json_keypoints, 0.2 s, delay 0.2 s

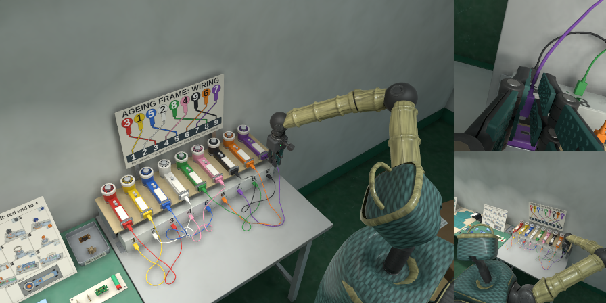R 735 -443 148, 0 0 -100, 21 98 0, 12. Camera -10 711 1464, 49 -54 -68, -73 -69 2
{"arm": {"points": [734.8, -442.5, 267.7, 731.5, -458.6, 147.7, 738.3, -427.4, 147.6]}}

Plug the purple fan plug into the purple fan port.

{"arm": {"points": [736.6, -442.0, 266.3, 735.3, -452.4, 146.4, 739.5, -432.9, 146.3]}}
